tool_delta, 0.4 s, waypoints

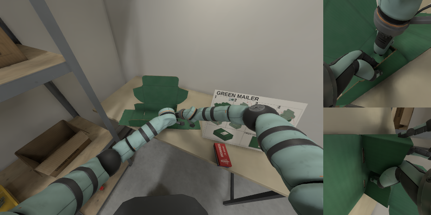R 91 589 514, 5 67 74, -99 13 -6, 0, tips 17 35 102, 18 45 105, 3 39 104. L 36 556 416, 0 100 0, 4 0 -100, 0, tips 12 -35 102, 17 -43 105, 3 -45 105. Base. Head -3 39. Camera 612, 0 71 71, 100 0 0

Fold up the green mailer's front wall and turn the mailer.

R491506516481494482500t501531480i497476486m501489493 L518499502499499472500t507471482i498523486m501512493 B500500500
